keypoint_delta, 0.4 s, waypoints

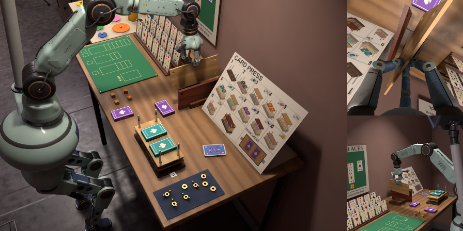R 89 884 1205, 12 99 -10, -34 14 93, 0, tips 0 -11 146, 6 5 144, -4 5 146. Base. Camera 1079, 0 71 71, 100 0 0

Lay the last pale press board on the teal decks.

R449455482528487459550494529t500528481i470481471m530480467 B500500500
